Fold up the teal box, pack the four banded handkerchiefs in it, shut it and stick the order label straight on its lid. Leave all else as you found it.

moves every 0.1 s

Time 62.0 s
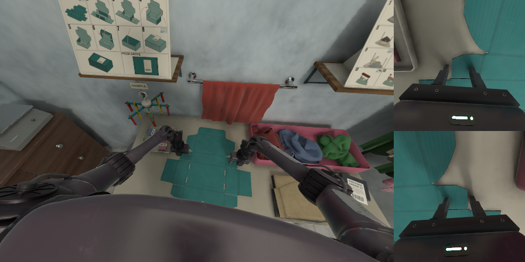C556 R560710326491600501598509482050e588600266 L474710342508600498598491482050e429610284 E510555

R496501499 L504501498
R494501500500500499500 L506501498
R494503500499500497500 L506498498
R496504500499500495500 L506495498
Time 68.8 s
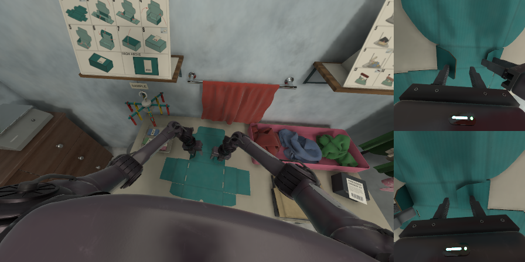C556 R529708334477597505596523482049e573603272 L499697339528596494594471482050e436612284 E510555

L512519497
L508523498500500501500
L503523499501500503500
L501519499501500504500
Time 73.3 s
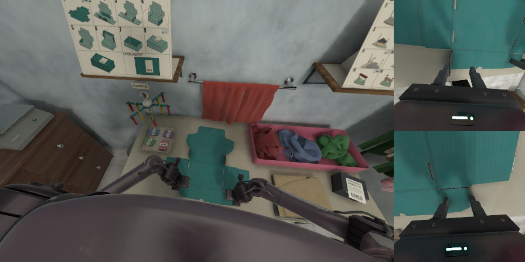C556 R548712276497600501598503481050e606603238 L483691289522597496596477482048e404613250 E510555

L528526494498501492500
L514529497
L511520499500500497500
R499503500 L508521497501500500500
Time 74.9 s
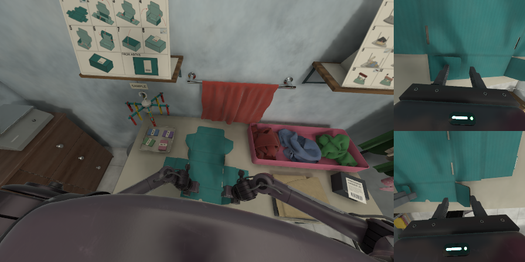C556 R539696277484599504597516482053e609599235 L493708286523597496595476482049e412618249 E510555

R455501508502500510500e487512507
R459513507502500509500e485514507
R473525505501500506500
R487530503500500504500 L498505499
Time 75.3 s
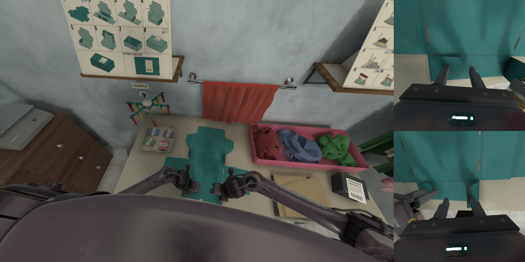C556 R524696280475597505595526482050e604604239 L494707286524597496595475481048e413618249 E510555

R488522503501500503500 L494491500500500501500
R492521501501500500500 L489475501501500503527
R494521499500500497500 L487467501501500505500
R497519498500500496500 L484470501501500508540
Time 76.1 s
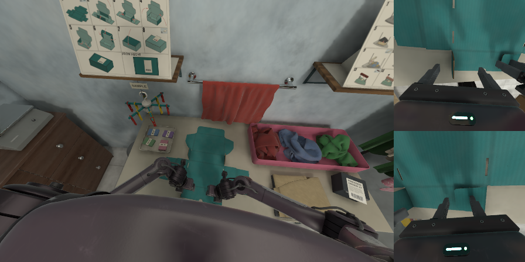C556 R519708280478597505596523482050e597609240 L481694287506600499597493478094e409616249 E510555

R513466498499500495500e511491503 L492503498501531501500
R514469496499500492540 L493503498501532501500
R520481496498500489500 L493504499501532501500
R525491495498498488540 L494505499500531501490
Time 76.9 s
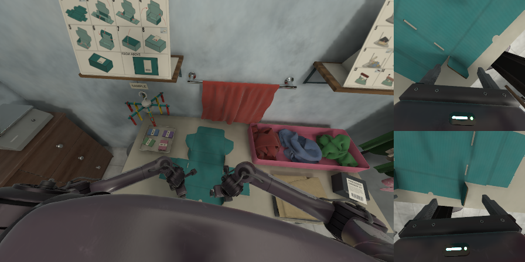C556 R531688277498600501600501508110e599605245 L476698287502600498539497408090e404611263 E510555

R484497502500466499500e487499523 L499508499501532500500
R480500503500467499500 L500510500501531500500
R478501504500467500500 L500517500501525500500
R479502503500467500500 L500523499500518500500
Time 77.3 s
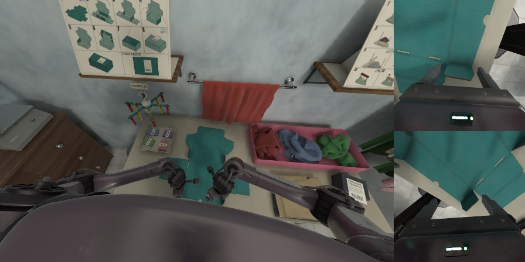C556 R523688279500600500579500562110e593605254 L476704287500600499490499401090e404609268 E510555

R480503502500467500500 L500516498500509500500
R480507502500467500500
R480518503499471501500 L500500499
R480531503498476501500 L500500499500500500500
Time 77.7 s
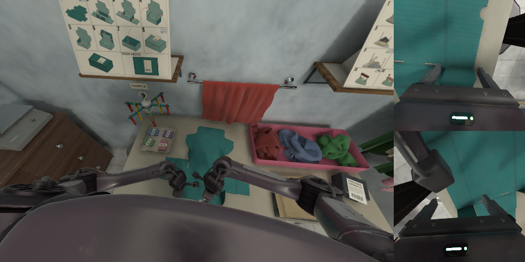C556 R515690280499600500545500589110e585606261 L476708287500600499481499402090e405609269 E510555

R481542502498481501500
R484545502498485501500
R491533501499491501500e481503506
R498517500
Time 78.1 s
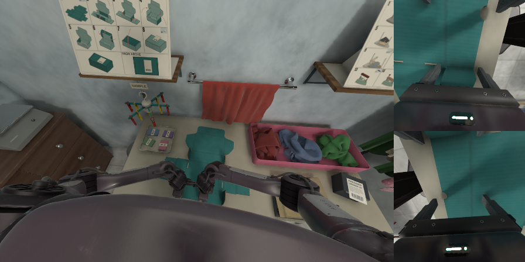C556 R507709282499600496519505598110e575608265 L476708286500600499481499402090e406609269 E510555

hold
R502502498
R502502498499500500500
hold
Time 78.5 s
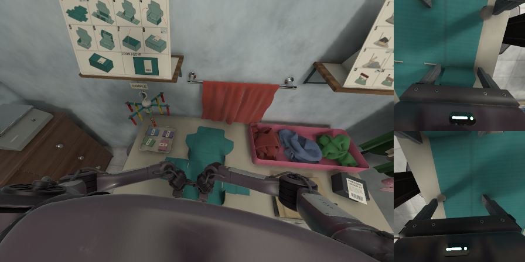C556 R507710282499600497518503598110e574608265 L476708287500600499481499402090e406609270 E510555

hold
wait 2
L502499499
L502500499
hold
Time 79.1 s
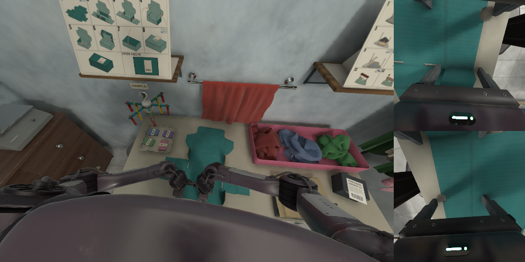C556 R507710282499600497518503598110e574608265 L476708287500600499481499402090e406609269 E510555

hold
hold
R502507498 L501499503
R502511498 L500497506500501500500
R502512498 L501490508
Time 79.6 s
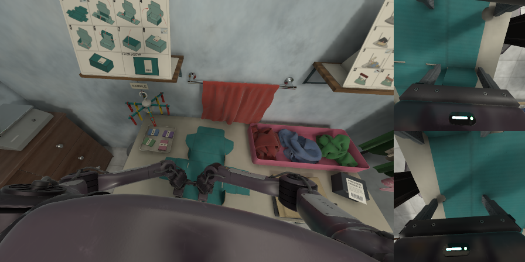C556 R507711283499600499518502598109e574609266 L476708289500600499481499402090e406609271 E510555

L501483509
L502478511
L502477514
L504477520
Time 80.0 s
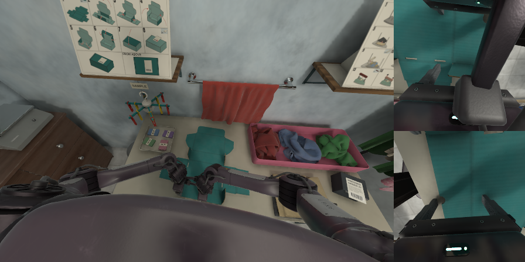C556 R507711284499600501519500598109e574609266 L477701292500600498480498402091e407609273 E510555

L506479525501500500494
L507482528
L506487530501499500488
L507493532
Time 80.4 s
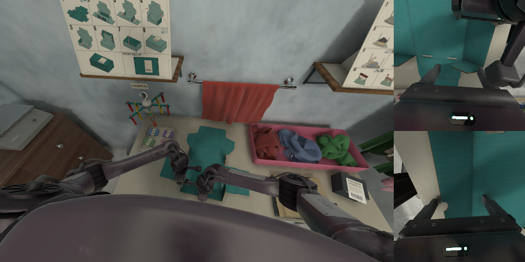C556 R507711284499600501519499598110e574609266 L479692303500600498480498402084e411608278 E510555

L506500535502499500491
L506508532
R502508495494499501460 L505513527501500500500
R502501495494499501460 L502511515
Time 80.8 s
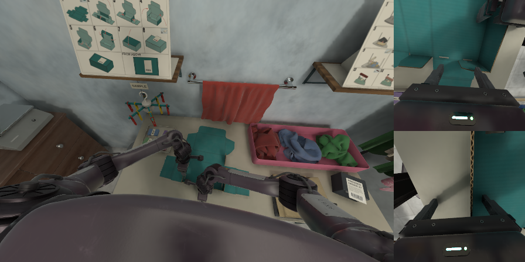C556 R507711284499600501519499598110e574609266 L481692315500600498481498402075e418608284 E510555

R503494498495499501460
R503494510498500500500 L499504498
R501497522503501499460
R500499517503501499460
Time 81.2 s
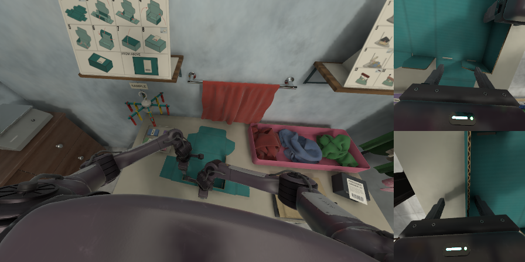C556 R507709287499600499519501598069e573607266 L482694317500600498481498402075e418608283 E510555

R500499507501501500460 L499503497
R500499501500500500460
R501500499500500500460
R500500499500500500460
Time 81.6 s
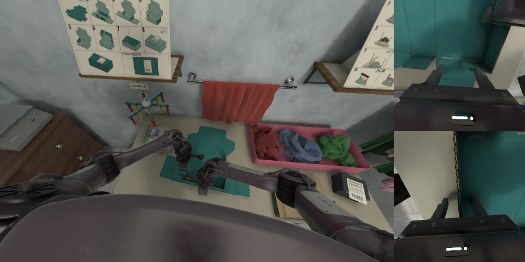C556 R507709289500600500519500598055e573607267 L482693317500600498481498402075e418608283 E510555

R500500499500500500460
R500499499501500500467
hold
hold
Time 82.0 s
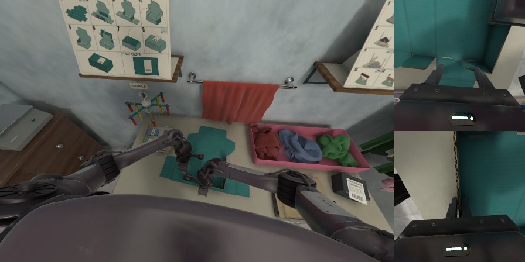C556 R508709289500600500519500598004e573607267 L482694317500600498481498402075e418608283 E510555

hold
hold
R500501498 L499501500501500500514
R500504498 L500490507
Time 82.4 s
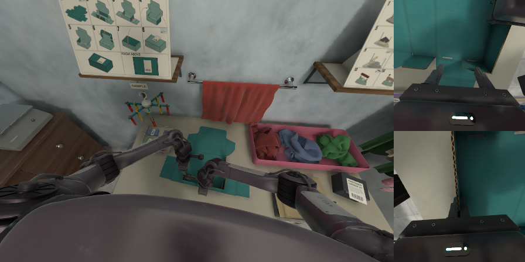C556 R508709290500600501520499598003e573607266 L482694317500600498480498402076e418608283 E510555

R500507498 L501479519
R500508498 L505483534
L508495545
L509505549
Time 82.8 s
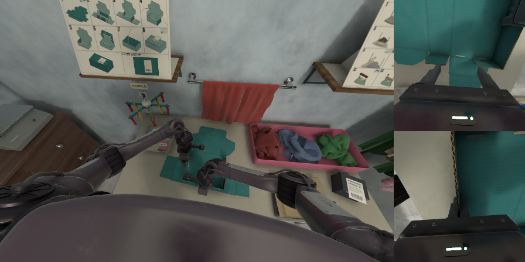C556 R507710290500600501521499598003e573608267 L483688328500600499481499402089e424605291 E510555

L508514544
L505529527
L502542510
L499540501
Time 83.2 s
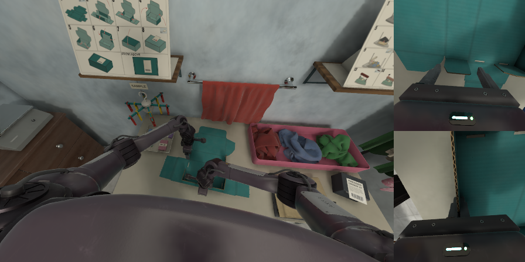C556 R507710290500600501520499598003e573607267 L486697343500600498481498402089e436603296 E510555

L499529499
L500515499
L499505499
hold
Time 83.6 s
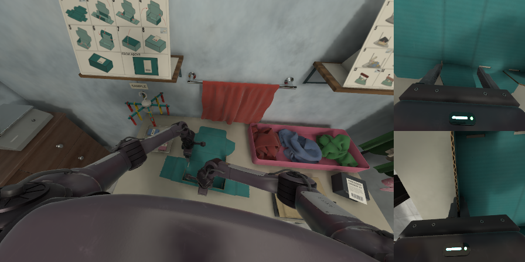C556 R507710290500600501521499598003e573607267 L486708344500600499480499402089e440604295 E510555

hold
R500510498 L502499499500502500500
R500512498 L503498497500504500500
L501491495
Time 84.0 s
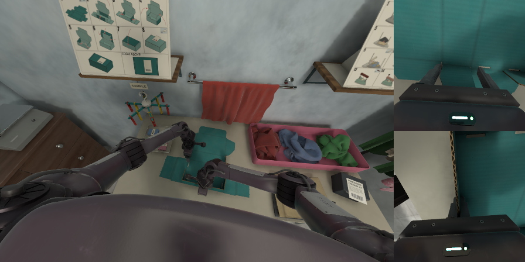C556 R507710290500600501521499598003e573608267 L486708343500600499478499402089e440604295 E510555

R501509498499498500500 L498483493500501500500
R501508498 L496478490
L495477485
L494478479
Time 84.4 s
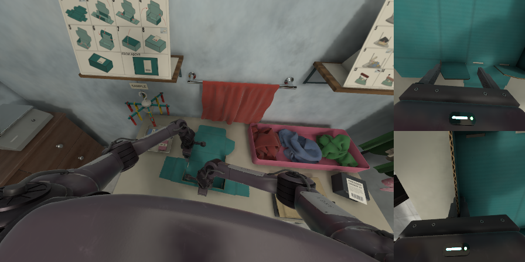C556 R507711290499600501520499598003e573608266 L486699340500600500477500403091e431604293 E510555

L493480475499500500494
L493485471
L492491468498500501488
L491499464
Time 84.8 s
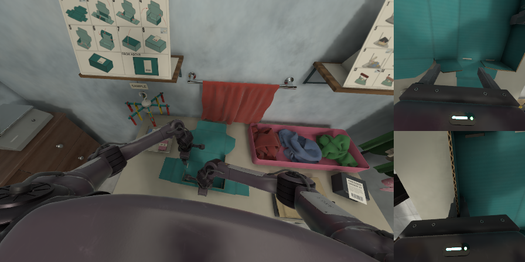C556 R507711290499600501519500598003e572608267 L484690330500600502477502403090e422605289 E510555

L490506463497501501485
L490515464
R502507500 L492520469495500501484
R502503500 L496520483
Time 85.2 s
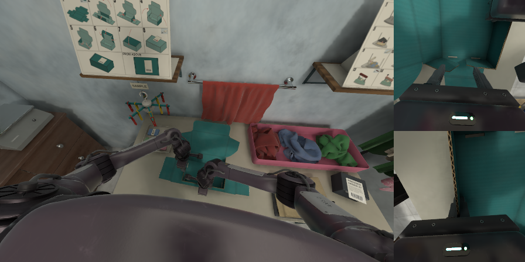C556 R507711291499600501519499598003e573608268 L481691318500600503476503403061e415607284 E510555

R502499500499500500519 L500515498
R502498500
hold
R501500499 L500513501
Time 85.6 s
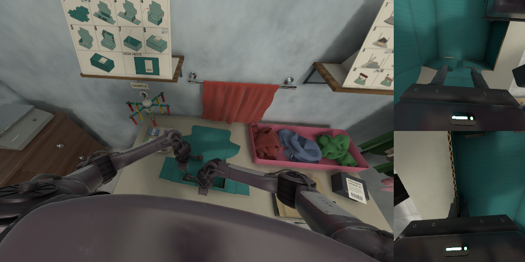C556 R508710291499600501519499598010e573608268 L481692318500600502477502403059e416607284 E510555

hold
L498511499497500500500
R500497500499502500500
R501481500499508500500
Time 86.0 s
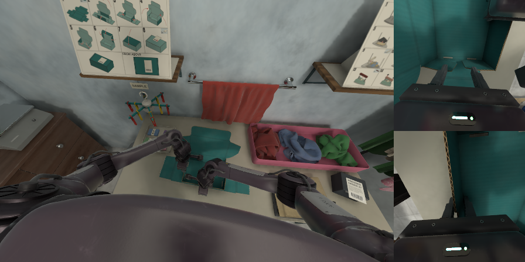C556 R508710290499600500519500598022e573608268 L481692318500600501477501403058e416607284 E510555

R502465500500514500500e513497499
R503458500500518500500e513497498
R505459500500519500478e510498497 L499512499498500500505
R513467499500519499500 L499514499
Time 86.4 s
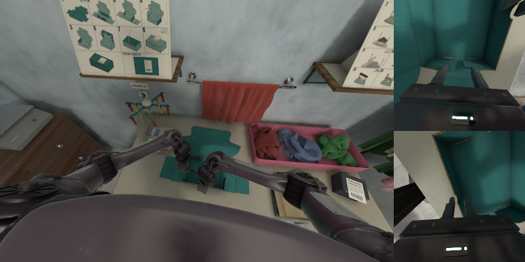C556 R509693290499600500543500590022e579606267 L481692318500600501477501403057e416607284 E510555

R522477499500518499500e519493497 L498517499
R533488499499518500500e528488496 L498517499
R540496500499519500500e534488489
R543500500499519500500
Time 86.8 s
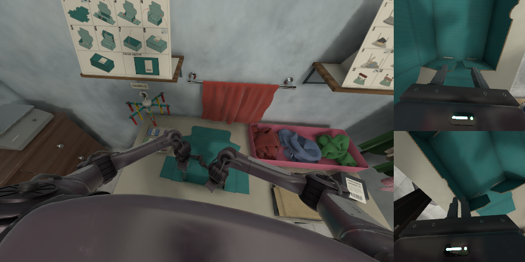C556 R522687290500600501567500574000e590603264 L481693318500600502477502403058e416607285 E510555

R543501500500518500500
R543500500500518500500
R543500500500518500500
R543502501500518500500
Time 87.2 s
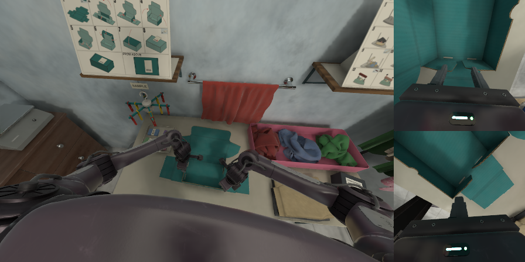C556 R541686289500600501585500553000e604598254 L481693318500600502477502403058e416607284 E510555

R543504502499518500500
R542507504499518500500
R540510507500518500500
R539514508500518500500
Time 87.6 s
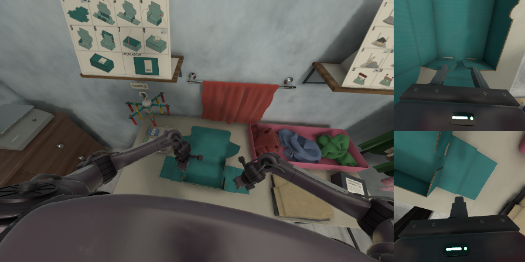C556 R559689290500600501596500528000e612592245 L481693319500600502477502403058e416607285 E510555

R539516510500518500500
R539517510500518500500
R537517510500518500500
R530523507500518500500
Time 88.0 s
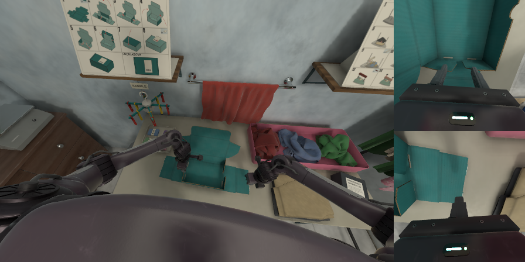C556 R576697294500600501600500500000e614590240 L481692318500600502477502403058e416607284 E510555

R520528506500518500500
R509527504500515500500
R502522502500510499500
R500512501500505499500
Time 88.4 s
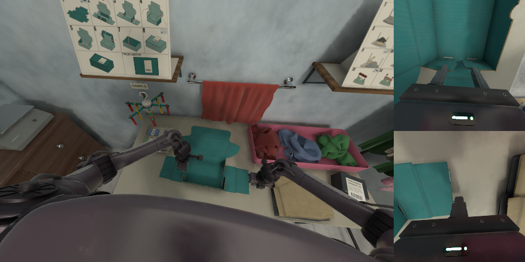C556 R582707295500600501598501479000e611595240 L481692318500600502477502403059e415607284 E510555

hold
hold
hold
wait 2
R499501503
